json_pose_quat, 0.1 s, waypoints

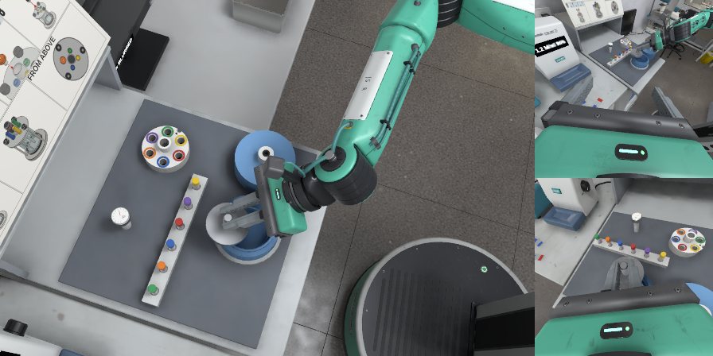R 679 27 116, 73 32 -60, 40 -91 1, 15. L 560 427 269, 43 -80 -43, -88 -47 0, 110. Camera 629 253 909, 1 -36 -93, -97 -21 7
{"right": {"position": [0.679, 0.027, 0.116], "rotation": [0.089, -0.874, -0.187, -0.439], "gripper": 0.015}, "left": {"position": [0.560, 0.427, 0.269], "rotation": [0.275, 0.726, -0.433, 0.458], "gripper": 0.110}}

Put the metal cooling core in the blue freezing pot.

{"right": {"position": [0.651, 0.012, 0.112], "rotation": [0.088, -0.875, -0.182, -0.441], "gripper": 0.010}, "left": {"position": [0.560, 0.427, 0.268], "rotation": [0.275, 0.726, -0.434, 0.458]}}
